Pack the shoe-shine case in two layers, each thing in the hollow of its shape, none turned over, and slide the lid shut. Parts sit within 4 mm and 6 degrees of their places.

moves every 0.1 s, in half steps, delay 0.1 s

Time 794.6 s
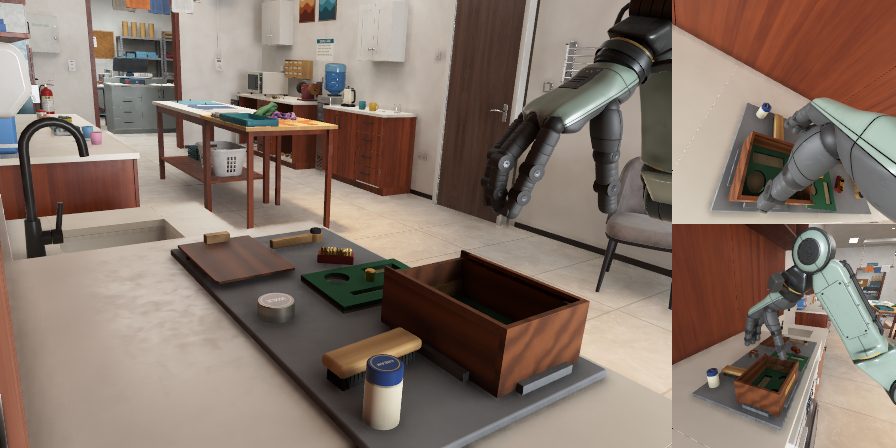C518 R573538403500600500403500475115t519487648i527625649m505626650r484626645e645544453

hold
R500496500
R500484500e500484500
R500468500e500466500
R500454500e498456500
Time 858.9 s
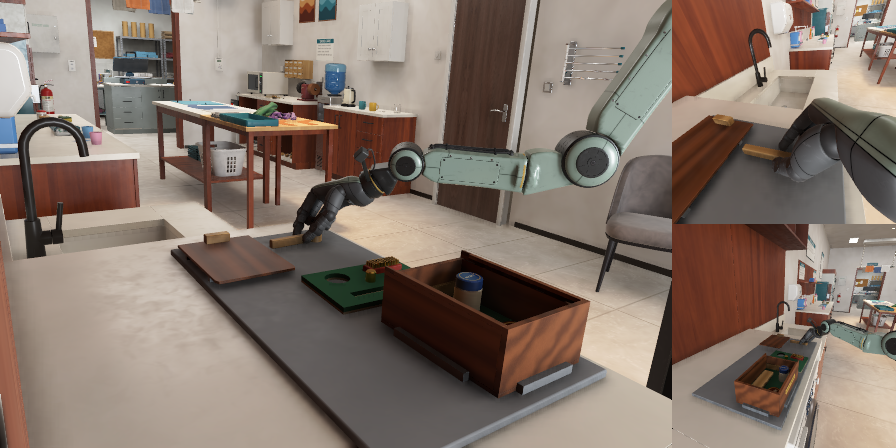C518 R493588519447576462442500581004t519540649i521573650m508553590r487548580e628540504

Rt500501500i500499500
Rt501505498i501494498m500500499r500500499
Rt501510496i502490496m500499496r500500496
Rt501513495i502487495
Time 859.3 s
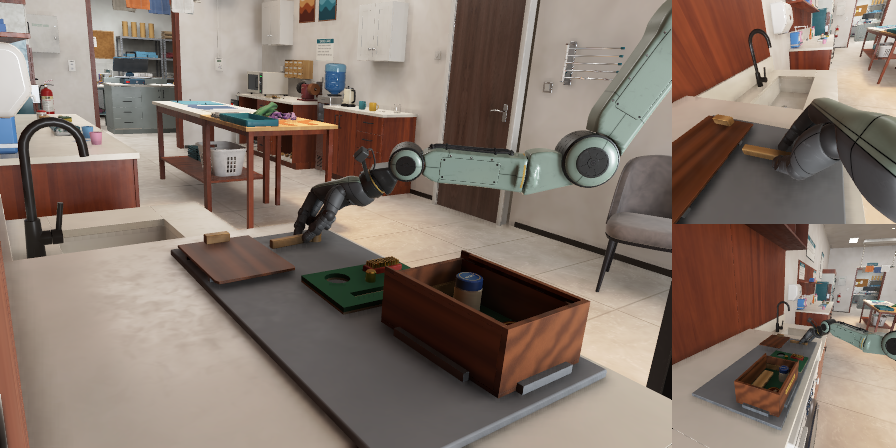C518 R493588519447576462442500581001t519541649i521570650m508553589r487548579e628540504

Rt501513496i502488496m500500496r500500496
Rm500500496r500500497
Rm500500496r500500497
Rm500500496r500500497
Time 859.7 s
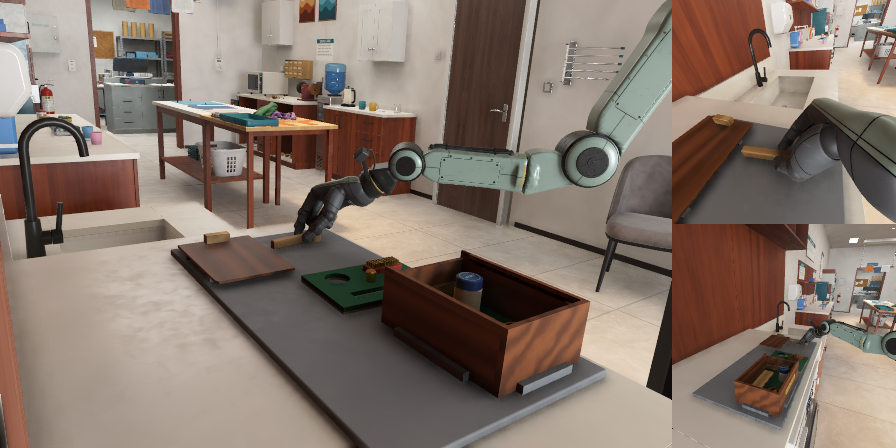C518 R493588519447576462442500581000t519542648i522570650m508552584r487548574e628540504

R500496500m500500496r500501497
R500482500
R505468495t502512497m500500496r500501497
R517458474500502500500
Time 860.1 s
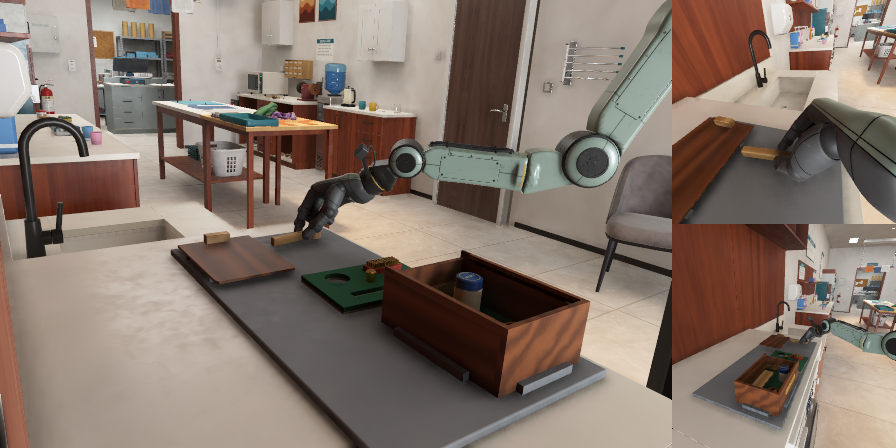C518 R493585519447576462442500581000t519542648i522570650m508552580r487549571e628540504

R533458450500504500500m500501497r500501497
R545472429500506500500
R553490416500508500500
R556498412500508500500m500501499r500501499
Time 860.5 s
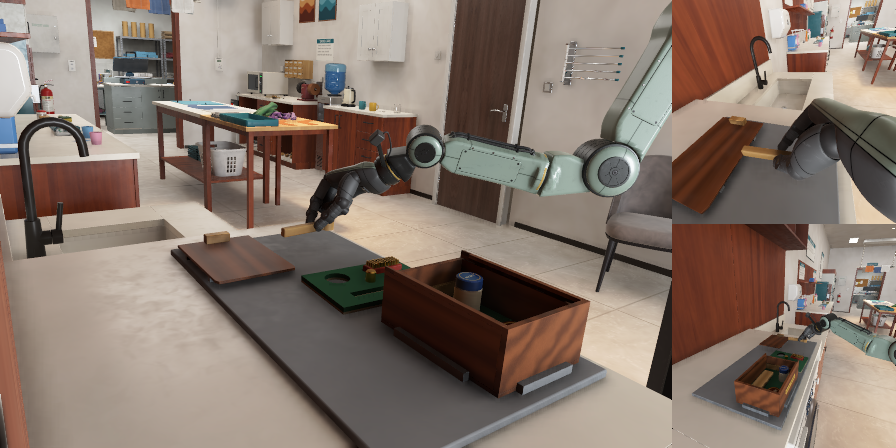C518 R501578507446576465445500584000t519542648i522570650m508553576r487550568e635543500

R556500412500506500500
R553500414498506500500
R553498414498506500500
R556498412500506498500
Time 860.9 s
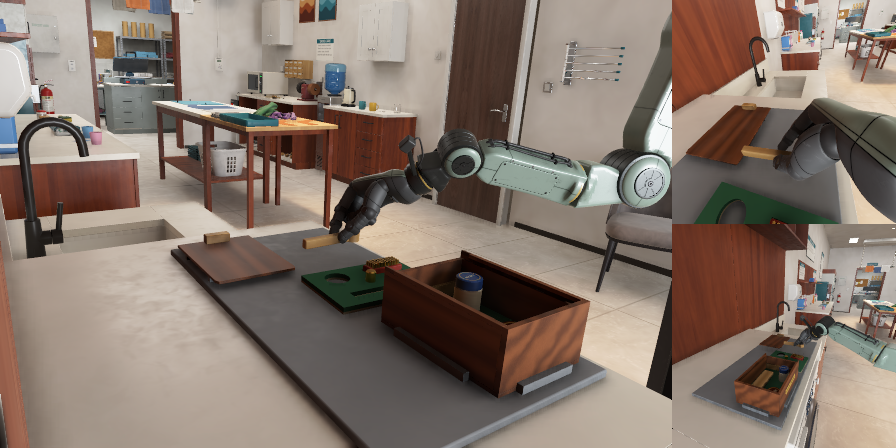C518 R513578489444576468450500587001t519542648i522570650m508554576r486551567e646546494

R556500410500506498500
R556500410500506500500
R555500414498506500500
R551502420498506500500
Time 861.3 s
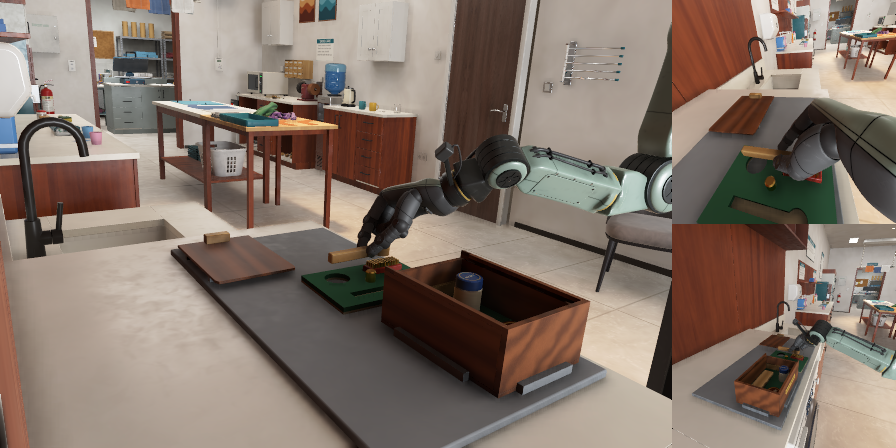C518 R525577469442576471455499589001t519542648i522570650m508554576r486551567e654548491

R546510427500504498500
R530520451500502498500
R513526477
R503520494
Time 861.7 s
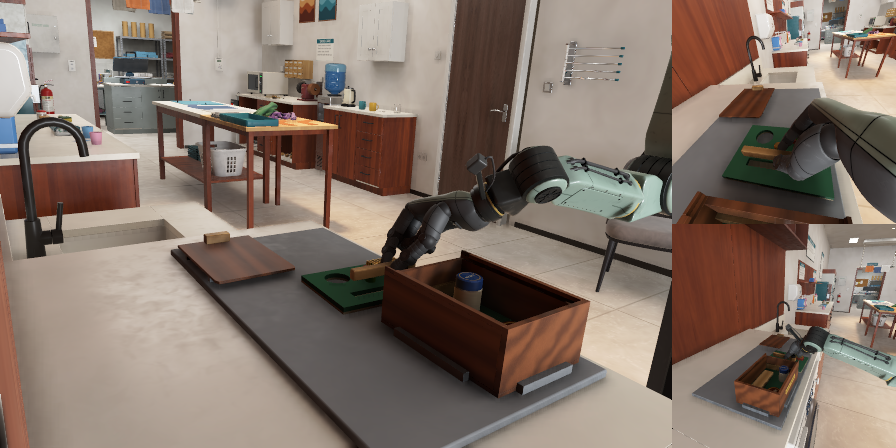C518 R533580457441576473458499591001t519542648i522570650m508554576r486551567e656548489

hold
hold
hold
R502508500498498500500
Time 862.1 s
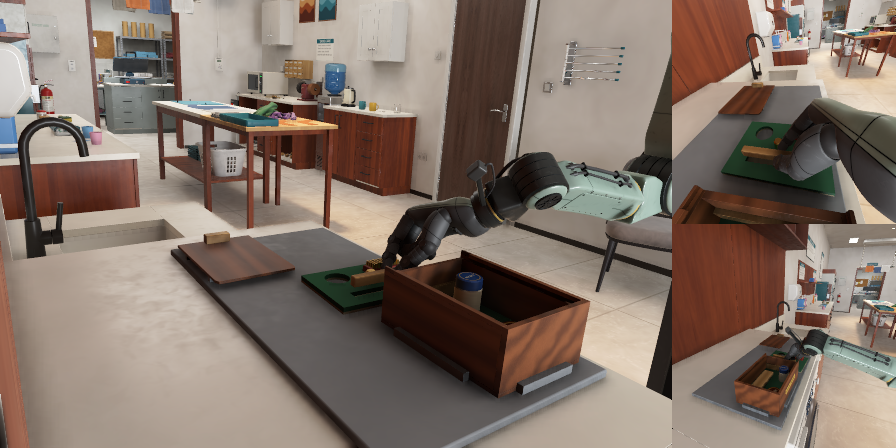C518 R533581457442577473458500591001t519542648i522570650m508554576r486551567e657548489

R502514500496498499500t503512496
R500514502
R500510502
R500508500
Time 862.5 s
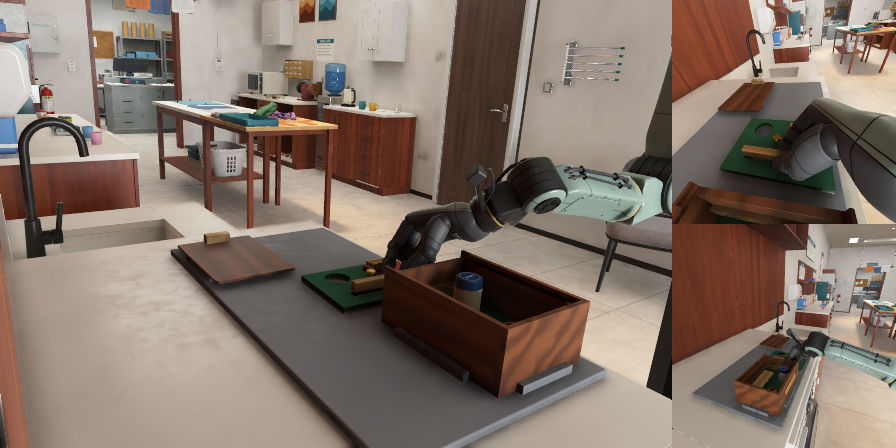C518 R533584457442576471457502590001t520543648i522570650m508554576r486551567e657548489

R500508500
R500506500
hold
R500500500
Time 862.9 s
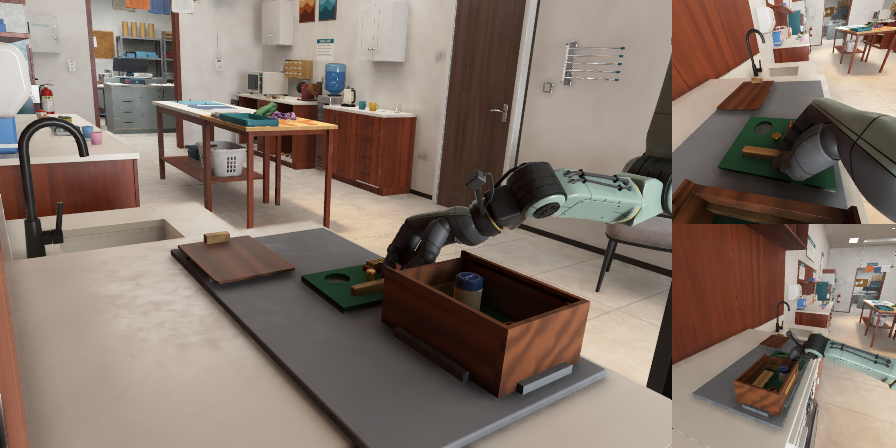C518 R533585457442576471457502590001t520543648i522570650m508554576r486551567e657548489

hold
Rt501509497i501491497
R500498500t500503499i500497499
Rt500499500i500501500
R500498500
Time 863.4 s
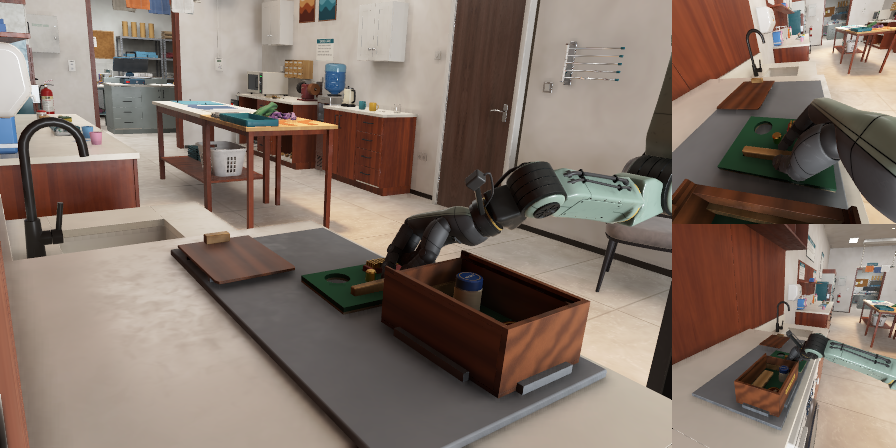C518 R533585457442576471457502590001t520542648i521571650m508554576r486551567e657548489

Rt500499500i500501500
hold
Rt501497500i500503500
Rt500493500i499506500m500498503r500499504
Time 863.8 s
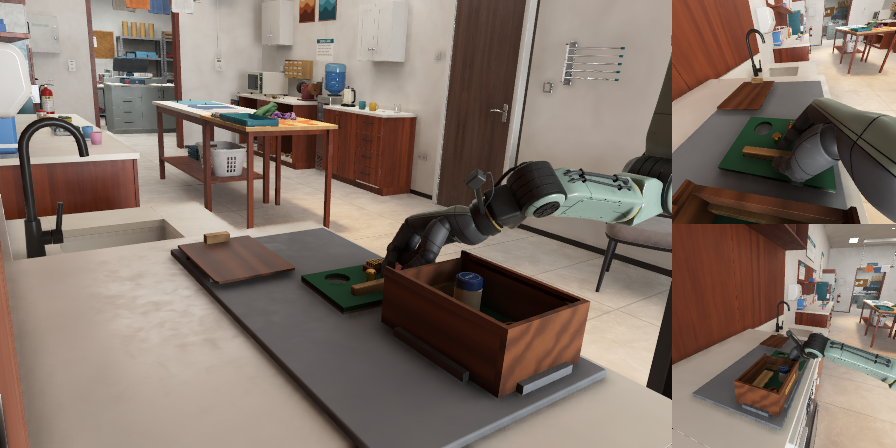C518 R533585457442576471457502590004t519540648i521573650m508554576r486551567e657548489

Rm500499505r500497507
Rm500499509r500497508
Rm500500508r500499507
R500498500m500500504r500500505
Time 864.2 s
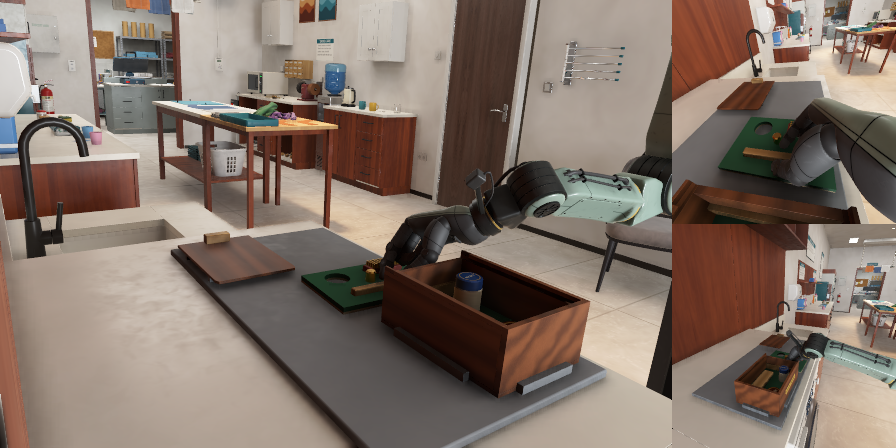C518 R533585457442576471457502590012t519534648i521578650m508553581r487548574e657548489

R500484500m500500503r500500504
R500470500500498500500t500498501i500501500m500500503
R496468501500488498500i499502500
R493476505503476494500t500498500m499500503
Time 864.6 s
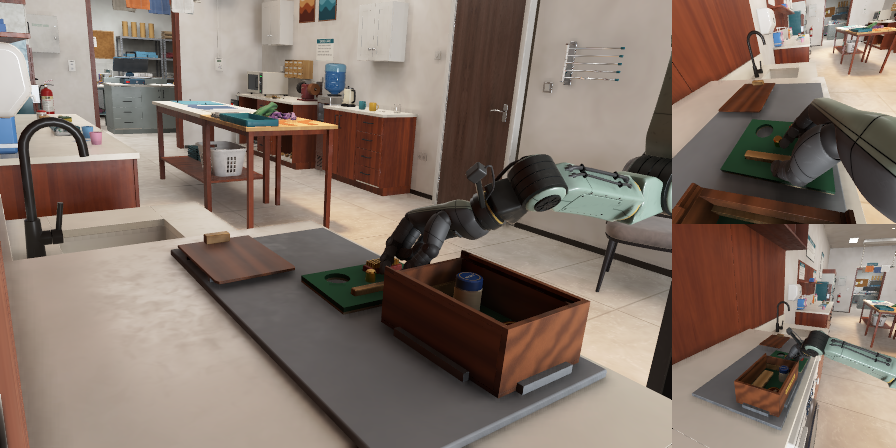C518 R533582457442576471456502590013t519533649i521579650m508552587r487548579e657548489

R491484509505468495500
R491492509505466495500i500501500
R491496507505466495500
R489496507505464495500
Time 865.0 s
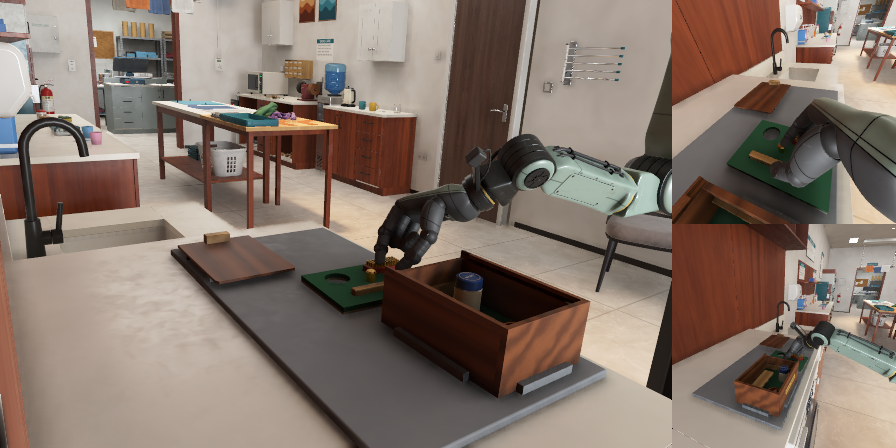C518 R532578458453579461438502578016t519531649i520581650m508552589r487548580e658548491

R489498507504464497500
R489496507506466497500
R491496507506466497500
R489496505506466497500
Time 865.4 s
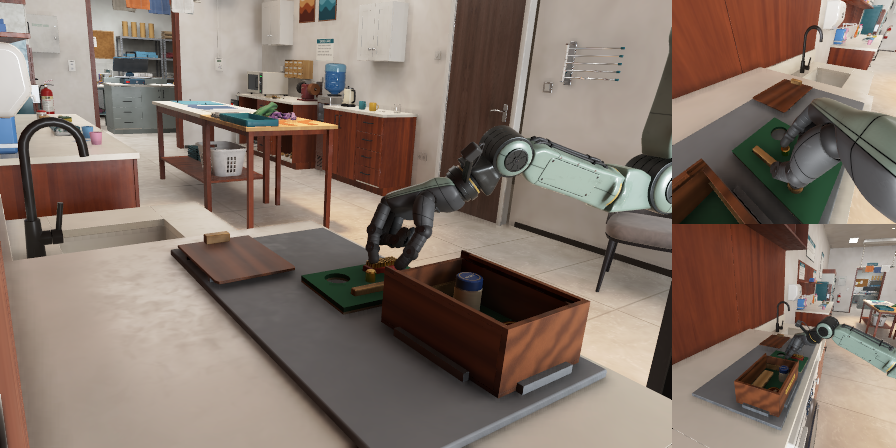C518 R530578458468583454419501559016t519531649i520581650m508552590r487548580e657548493

R489498505506466497500
R489498505506464497500
R489498505508464499500
R489496505508466499500
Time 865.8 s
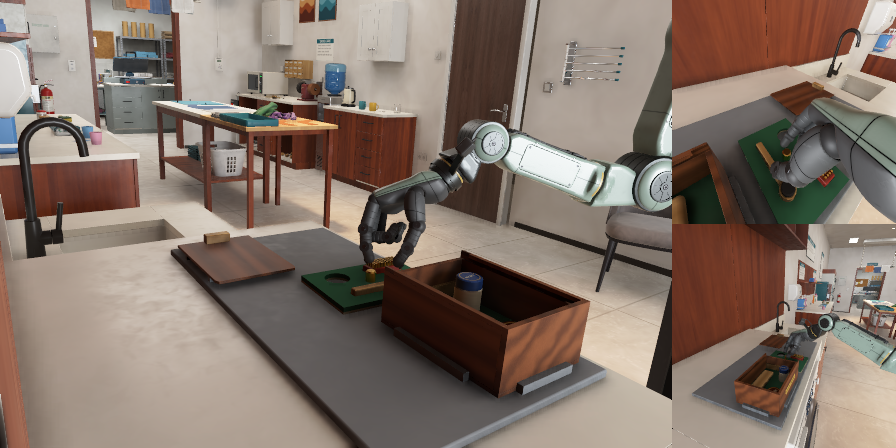C518 R529577459483586451406501535016t519531649i520581650m508552590r487548580e651547494

R491496505506466499500
R491496505506466499500
R489496505508466499500
R490496503508464501500
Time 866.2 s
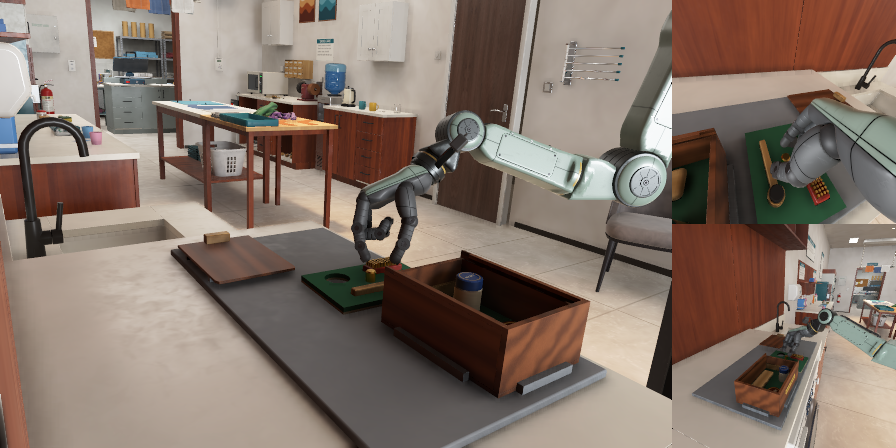C518 R527577460496588453400501510016t519531649i520581650m508552590r487548580e644546495

R490498503508466501500
R492498503508466501500
R491496505508466501500
R492496503506466503500
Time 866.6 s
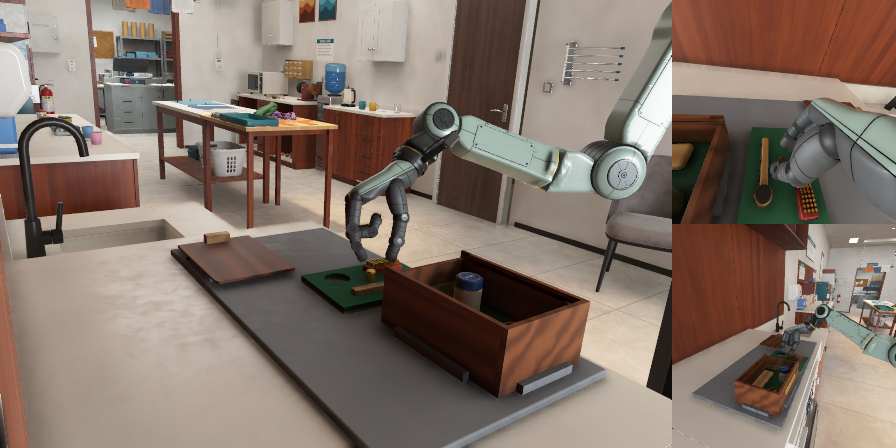C518 R525576461507591459401500483016t519531649i520581650m508552590r487548580e635543496

R490496503506466503500
R492498503508466503500
R494504501506474503500
R496512499504482501500
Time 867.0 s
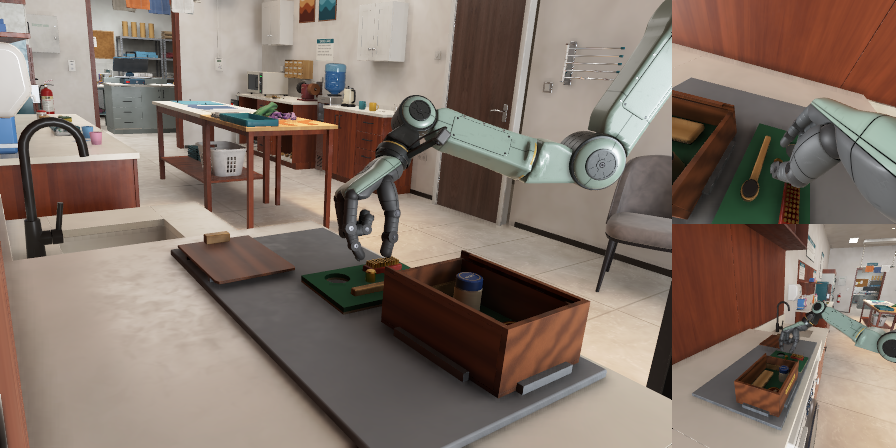C518 R524576462515593467409500457016t519531649i520581650m508552590r487548580e625539497

R498508500502490500500
hold
hold
hold
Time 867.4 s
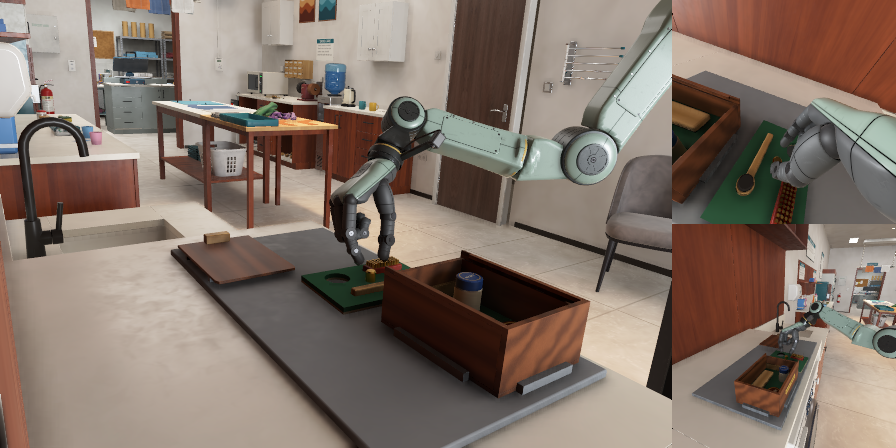C518 R523577462517594470414500450016t519531649i520581650m508552590r487548580e622537497

R500518500
R500536500
R500538500
R500530500
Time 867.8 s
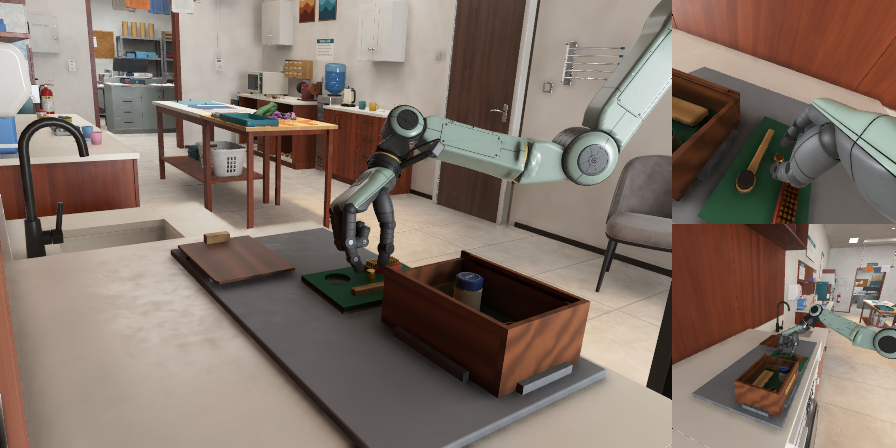C518 R523582462517594470414500450016t519531649i520581650m508552590r487548580e623538497

R500516500
hold
R500500500
Rt500503500i500495500
Rt500505500i500494500
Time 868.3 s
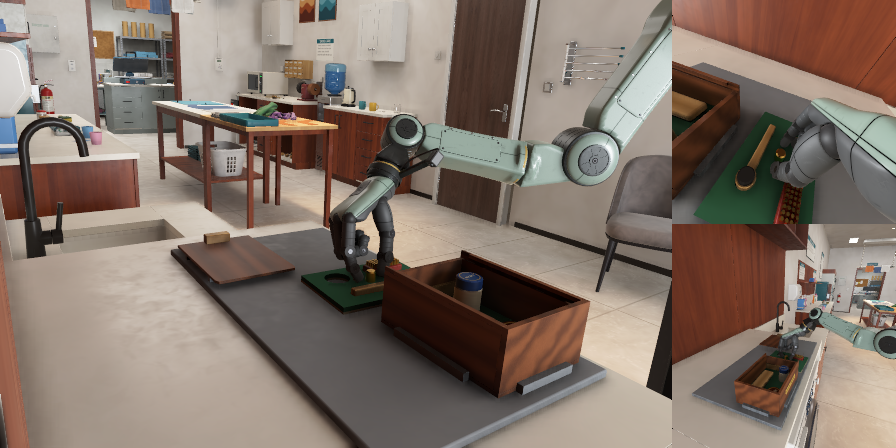C518 R523585462517594470414500450016t519531649i520581650m508552590r487548580e623538497

Ri500493500
Rt500504500i501493500
Rt500504500i501493500
Rt500504500i501495500
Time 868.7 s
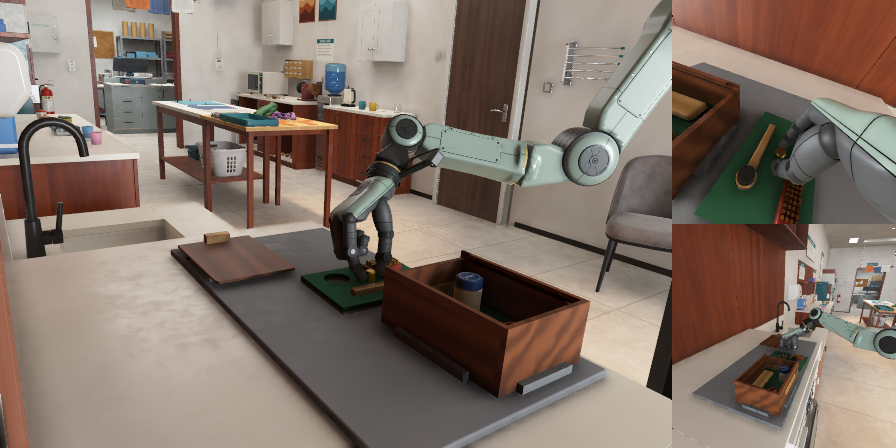C518 R523585462517594470414500450008t519536649i521574651m508552589r487548580e623538497

Rt500504500i500499499
Rt500504499i501493498
Rt501511497i502486496m500500497r500501497
Rt501517494i503479493m501500496r500500496
Rt502518494
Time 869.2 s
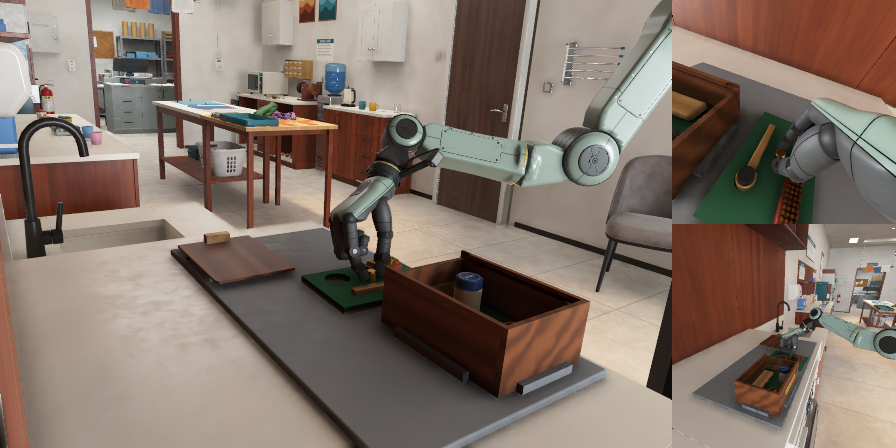C518 R523585462517594470413500450004t520538649i521571651m507552589r487548579e623538497

Rt501513496i502486495m500500496r500500497
Rt501508498i502491497m500500496r500500497
Rm500500496r500500497
Rm500500496r500501497
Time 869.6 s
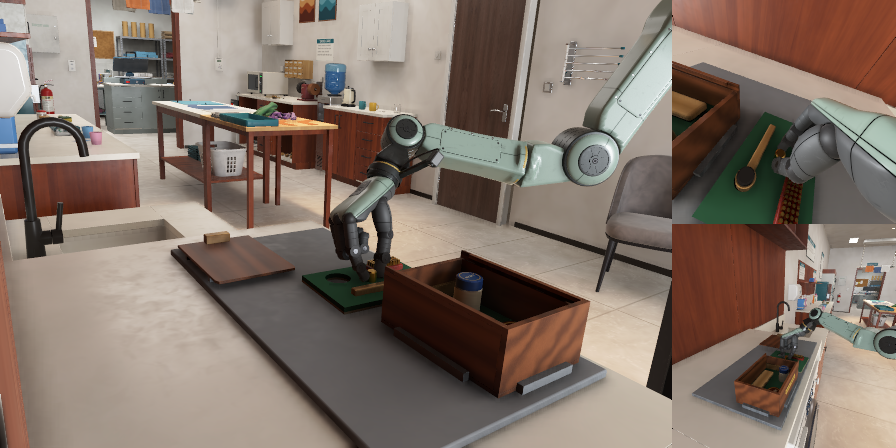C518 R523585462517594470414500450004t519538649i521570650m508553584r487549574e623538497

R500490500i501491497m500500496r500501497
R500474500
R502448498500502500500t501509497m500500497r500501497
R504422497500506500500m500501497r500501497
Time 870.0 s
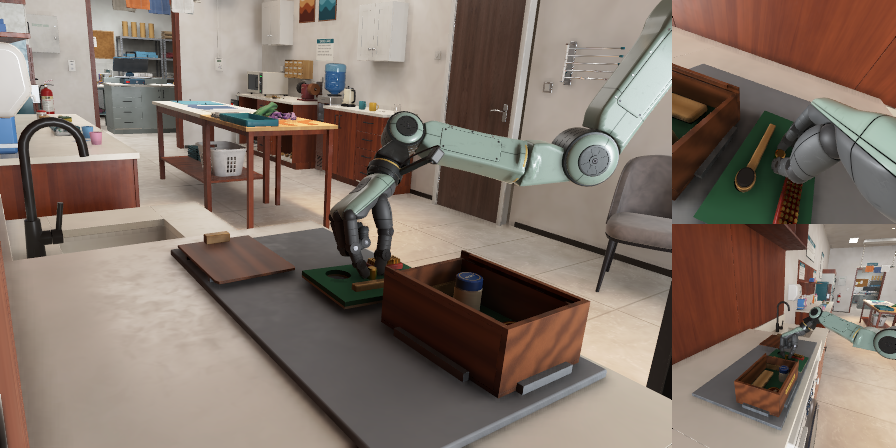C518 R523583462517594470413500450005t519537649i522570650m508553579r487549571e623538497

R509408489498512500500t502511497i502490497
R517406480498520498500t502513496i502488496r500502499
R524416473498526498500t502515496i502487496
R526432469498530498500t502517495i502485494
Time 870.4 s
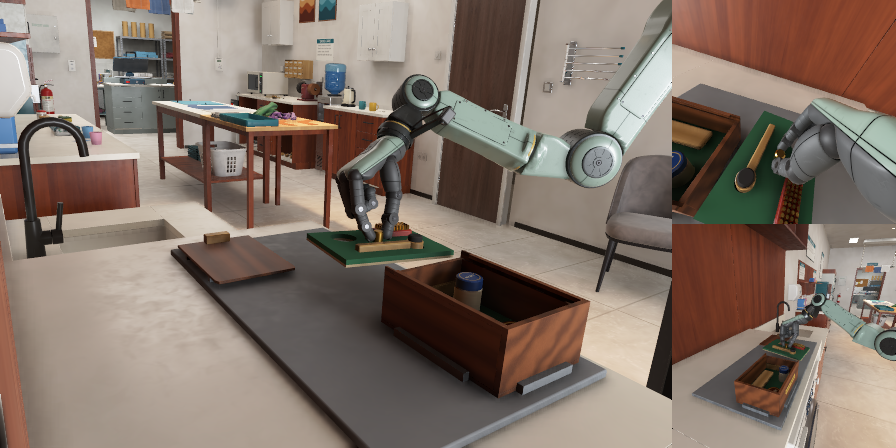C518 R525564460514594468409500459005t519537648i522569650m508554576r487551568e625539496

R526450467496534498500t503519495i503483494
R527464465496534498500t503519494i503482493
R527472465498534500500
R529480465498534500500
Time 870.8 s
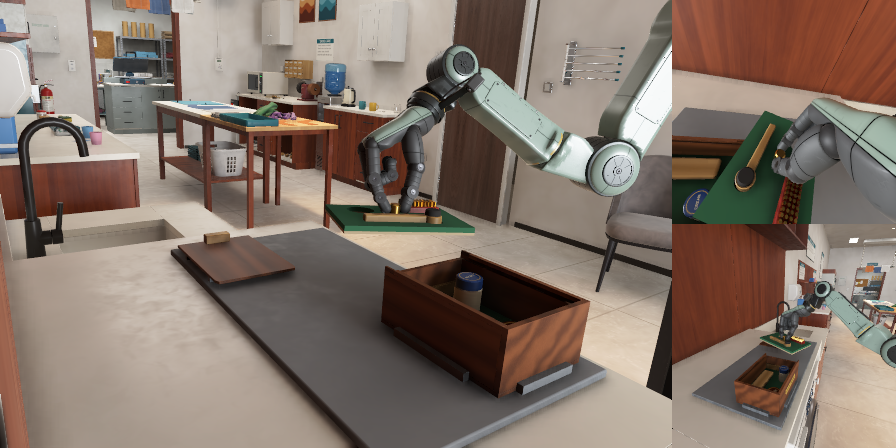C518 R531553453506593464401500483004t519538648i522569650m508554576r487552568e631541492

R529486465496534499500
R529490465496534499500
R529494465496536499500
R529496465498536500500
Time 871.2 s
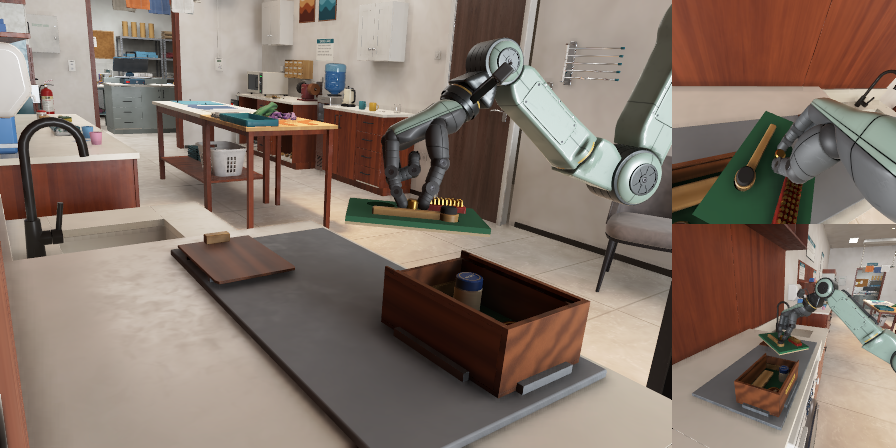C518 R536549445496592461400500510004t520538648i522569650m508554576r487552568e639544488

R529500465498534500500
R527502465496534499500
R529504465496534499500
R529504465498534500500
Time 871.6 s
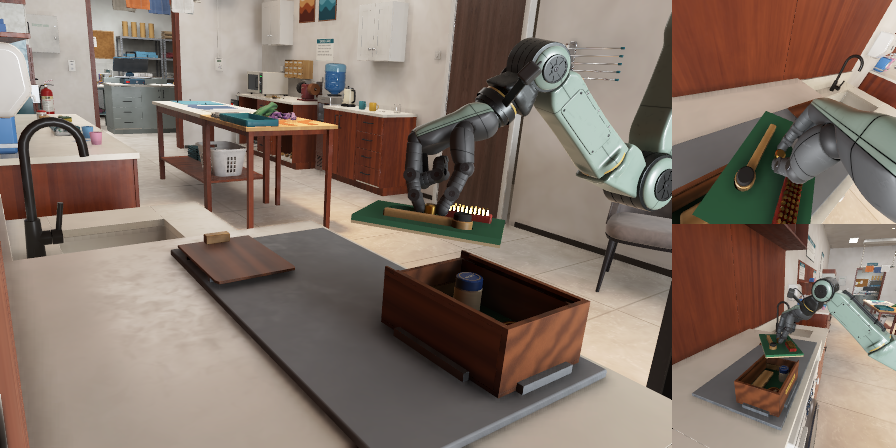C518 R542549437485591462407500536004t520538648i522569650m508554576r487552568e645545484

R529506465498534500500
R527508463498534502500
R527510463498534502500
R529508463498534500500
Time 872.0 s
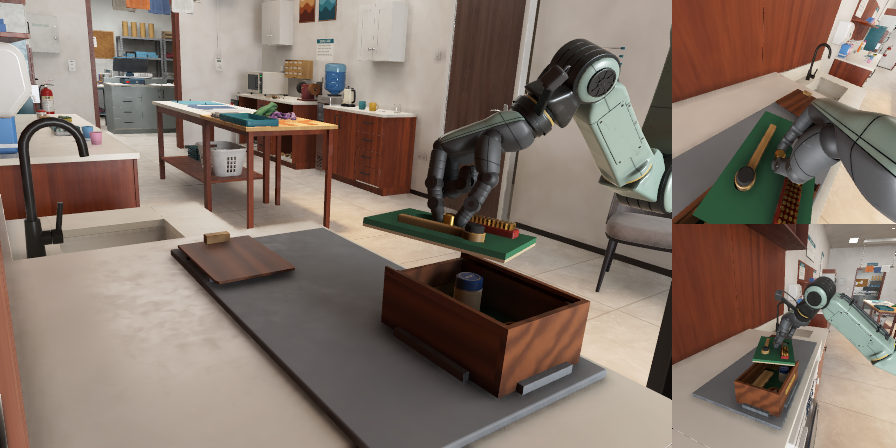C518 R548551430474590466420500560004t520538648i522569650m508554576r487552568e648545479

R529512465498536500500
R527516465498536502500
R522522471498528502500
R514526482500516500500
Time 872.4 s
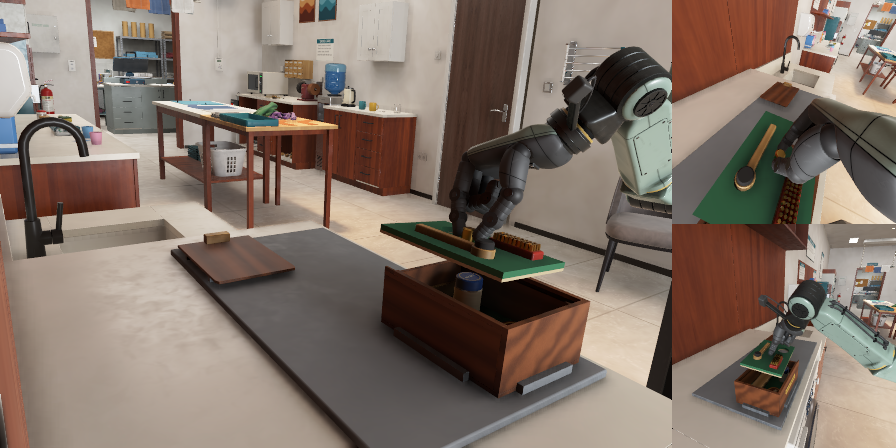C518 R554554422464589473439500579004t520538648i522569650m508554576r487552568e648544472

R507522493500508498500
R502510498
hold
hold
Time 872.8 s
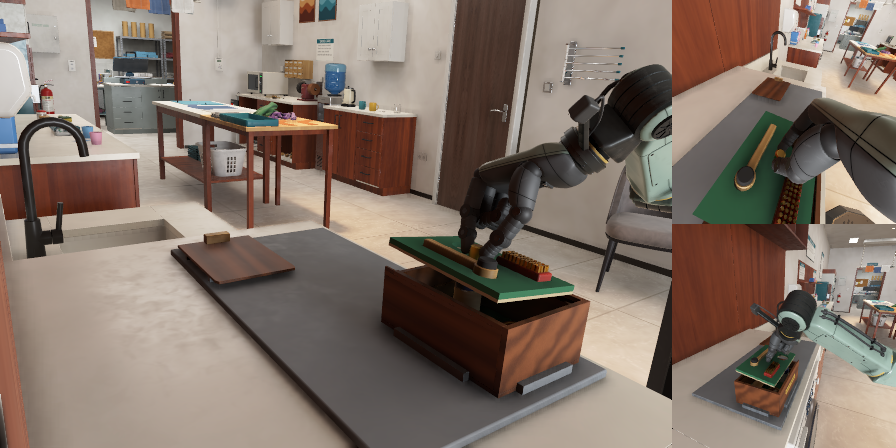C518 R555558419462589476446500584004t520538648i522569650m508554576r487552568e648543470

R502506502496496499500
R499514504494494497500
R501518504
R501518504
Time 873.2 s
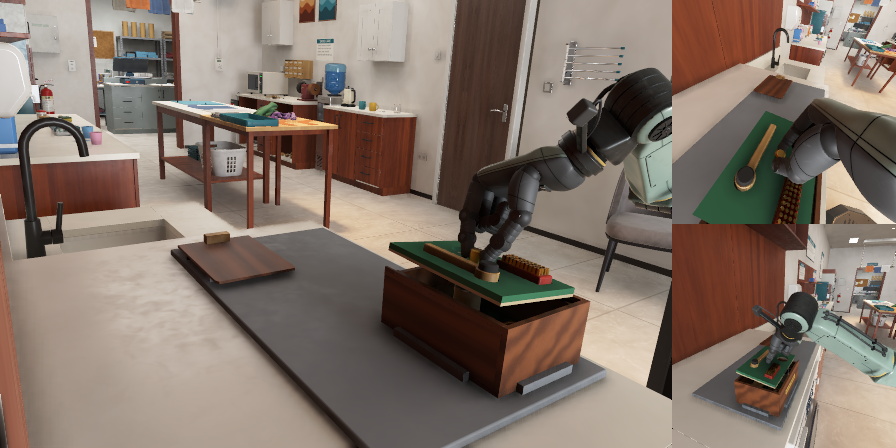C518 R556560420464589473444502583004t520538648i522569650m508554576r487552568e649544472

R505514505
R509506505
R512500504
R512498502
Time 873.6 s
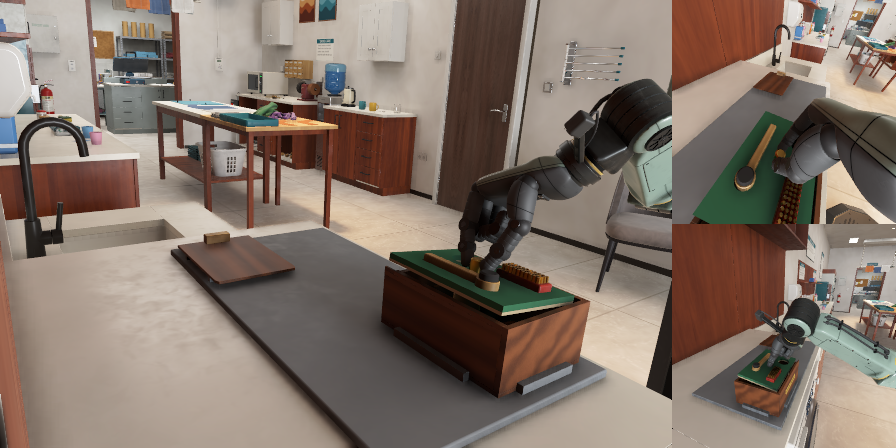C518 R557563421464589473444503583004t520538648i522569650m508554576r487552568e650545474

hold
R502498500
hold
hold
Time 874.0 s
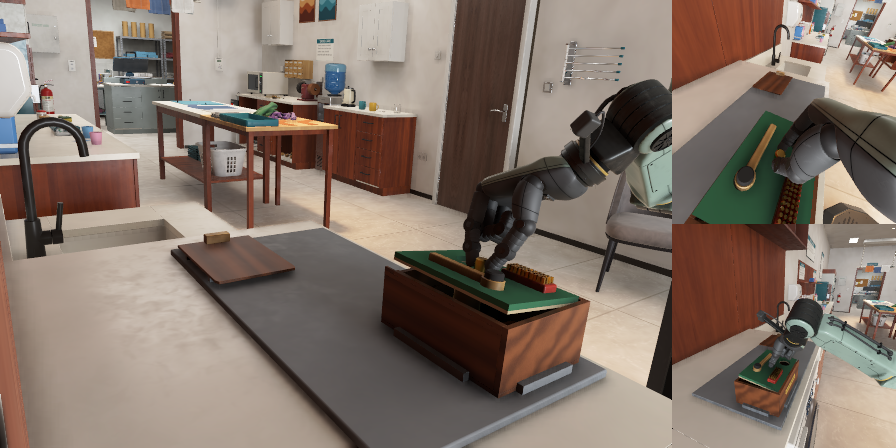C518 R558563421464589473444503583004t520538648i522569650m508554576r487552568e651545474

R504498499
R505500495
R505506495500500498500
R501514496502500496500
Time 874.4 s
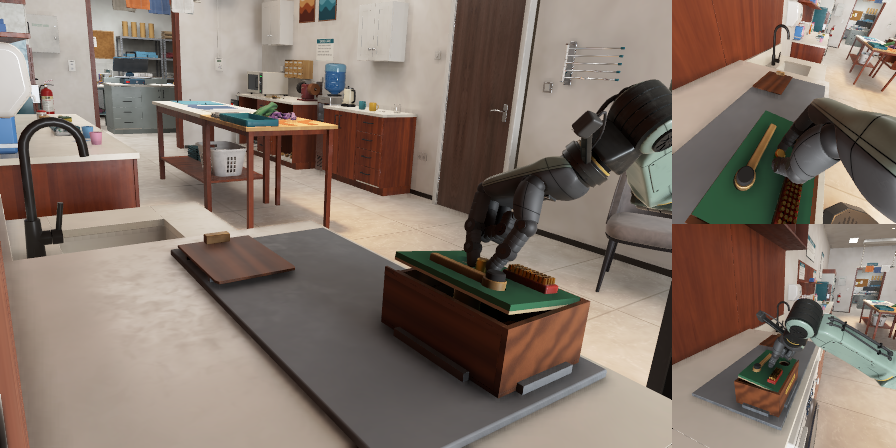C518 R558563420464589473444503583004t520538648i522569650m508554576r487552568e651545474

R498516498505500491500
R498514498508500487500
R498510498508500487500
R498508500507500491500
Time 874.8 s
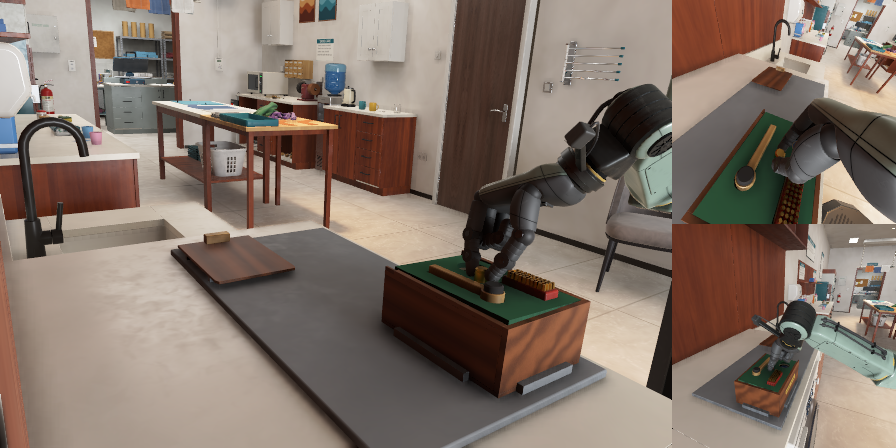C518 R558566420469592476444503583004t520539648i521569650m508554576r487552568e649544471

R500502500503498494500
hold
R500498500500500500500
hold
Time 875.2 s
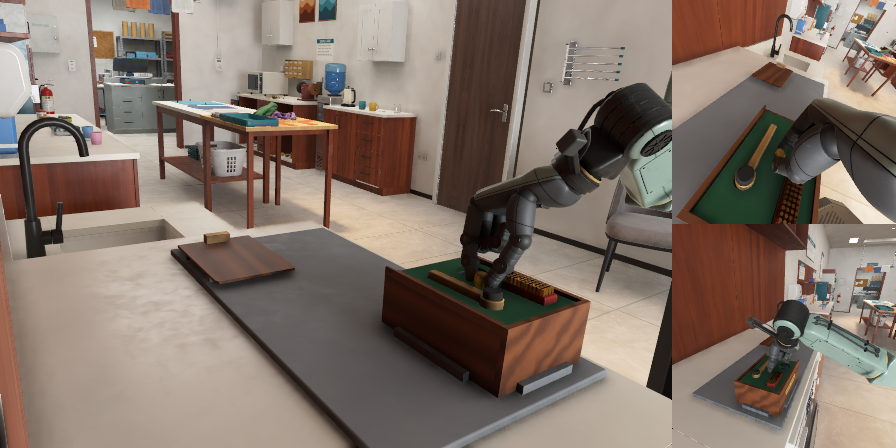C518 R558568419474594478444503583004t520539648i521570650m508554576r487552568e647543470

hold
R500508500502500500500
R500520500504500501500
R500524500
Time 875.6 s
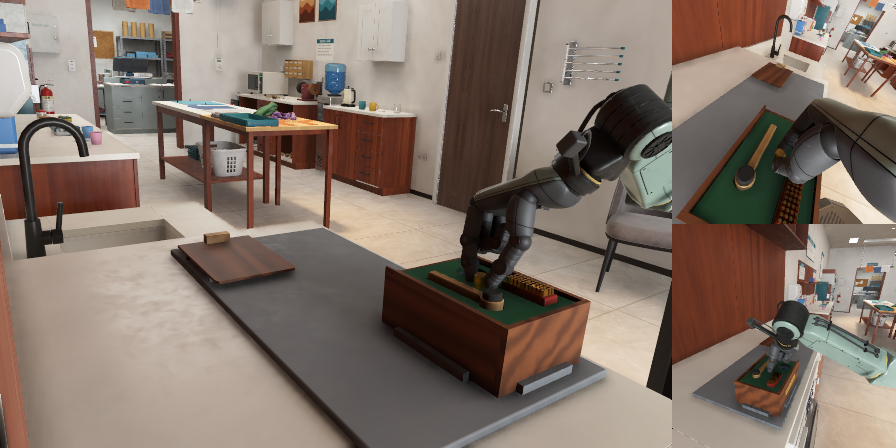C518 R558569419474594479444502583004t520539648i521570650m508554576r487552568e647543470

R500522500
R500518500
R500512500
R500506502
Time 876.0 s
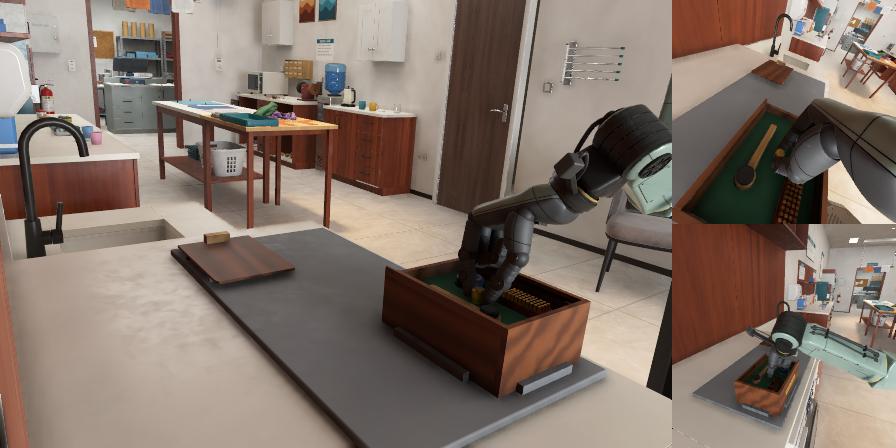C518 R558574419473594481444501583004t520539648i521570650m508554576r487552568e648543470

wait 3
R500500500t502514496i502487496
R500498500t501505499i501495499
Rt500499500i500501500
hold
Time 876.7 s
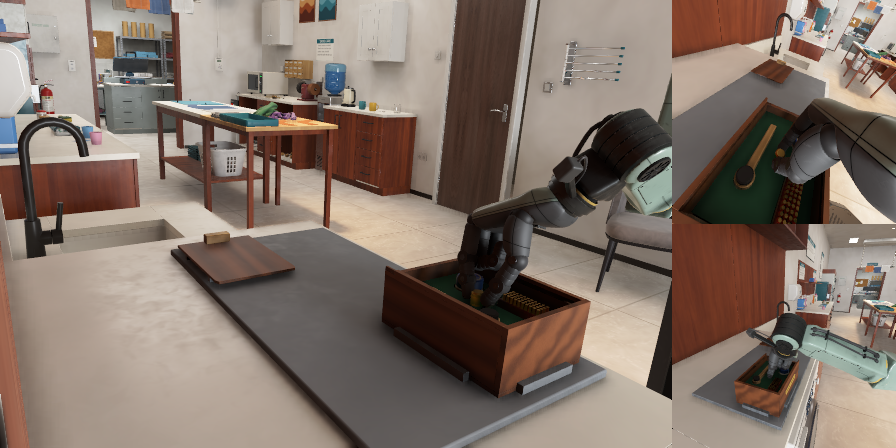C518 R558574419473594481444501583005t520538648i521570651m508554576r487552568e648543471

Rt500499500
Ri500501500
Rt500497500i499503500
Rt500493499i498509499m500499503r500498503
Rt500494500i499508499m500497505r500497507
Rt500497500i499505500m500499508r500497508
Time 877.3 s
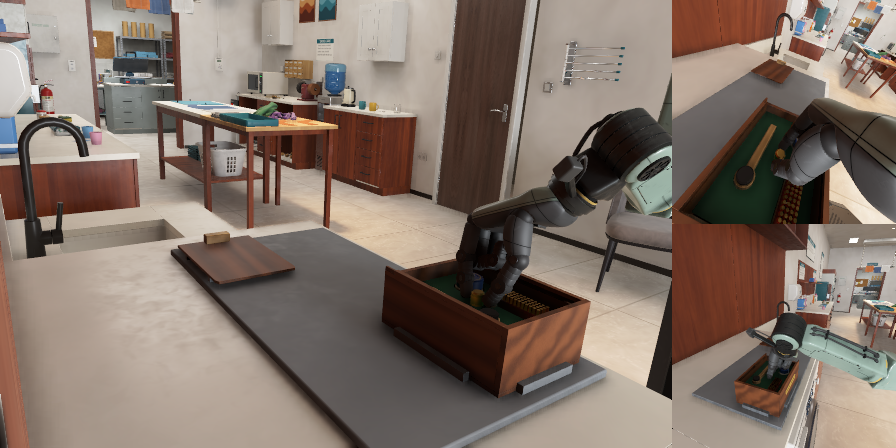C518 R558574419473594480444501583011t520534648i521575650m508553577r487552568e648543471

R500496500t500501500m500500505r500498507
R500482500t500502500m500500504r500499505
R500466500m500500503
R500450500r500500502
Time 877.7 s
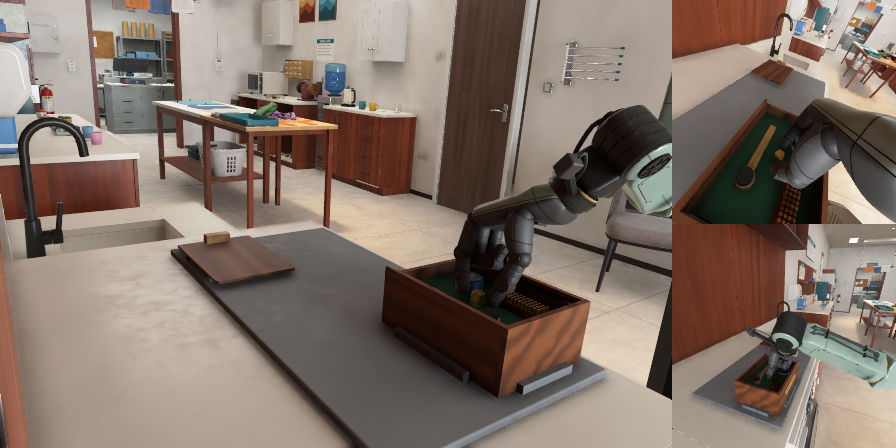C518 R558573419473594480444501583015t520532648i520580650m508552584r487548578e648543470

R500440500m500500503
R500444500m500500503
R500458500
R500478500m499501502
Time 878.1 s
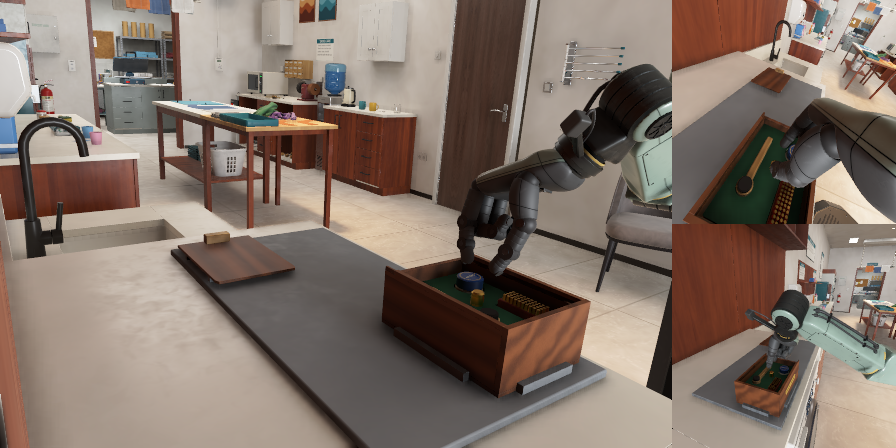C518 R558561419473594480444501583014t520532648i520580650m508551587r487548579e645542468

hold
hold
hold
B503500496
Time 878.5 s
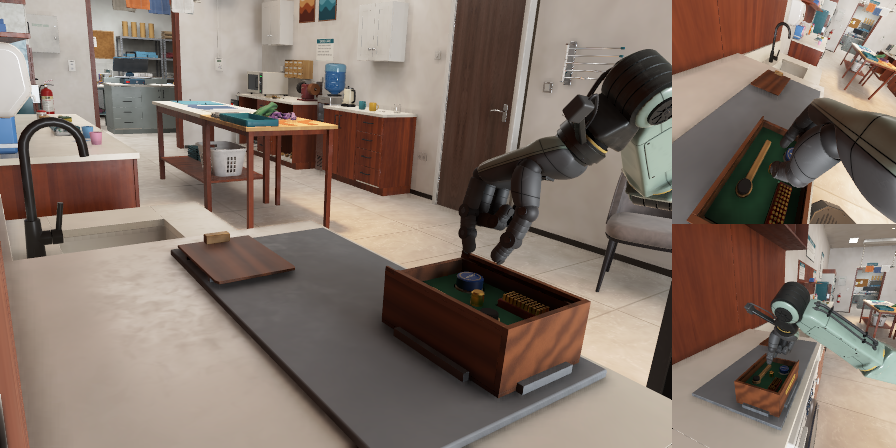C518 R558558419473594480444501583015t520532648i520580650m508552589r487548579e644541467

B514500487
B528499473
R490504501 B539499461
R486506503 B546498455
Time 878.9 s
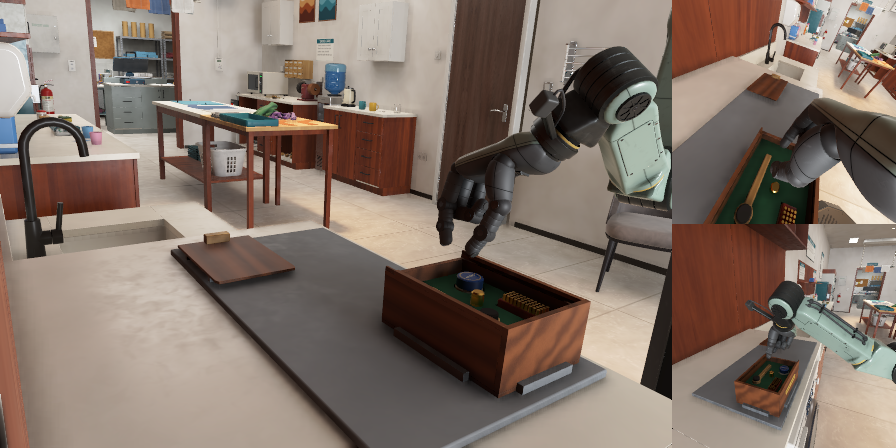C518 R547557426472594482448501586015t519532648i520580650m508552589r487548579e637541468

B547498455
B541498460
B531499471
B517499484
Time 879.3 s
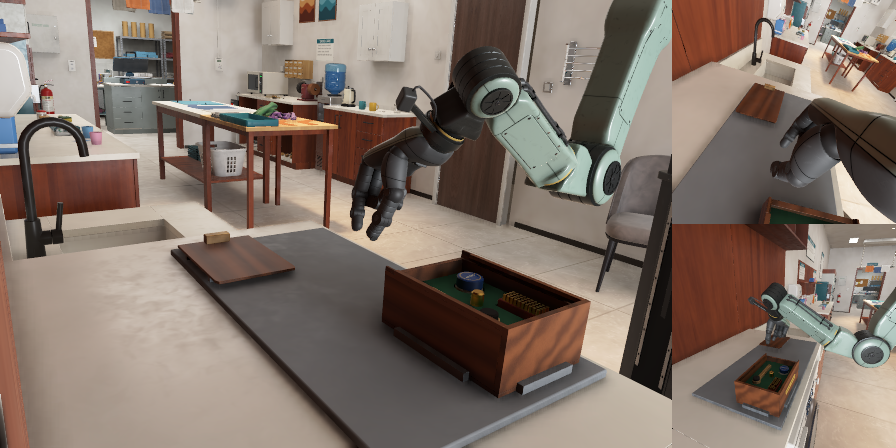C518 R517559444471595486460502592015t520532648i520580650m508552589r487548579e614541473

R508496496
hold
hold
hold
